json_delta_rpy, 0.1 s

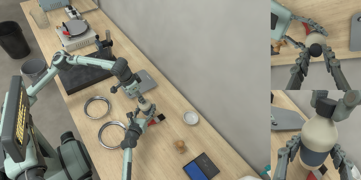R 666 -106 1005, 80 57 -20, 60 -72 35, 64. L 632 -93 1093, 33 -18 -93, 8 98 -16, 30. Camera 345 -497 1823, 32 51 -80, 85 -53 0

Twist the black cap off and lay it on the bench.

{"right": {"grip": 0.43}, "left": {"position": {"x": -0.4, "y": 0.8, "z": 0.5}, "rotation": {"roll": -3.7, "pitch": 2.4, "yaw": 10.0}, "grip": 0.14}}
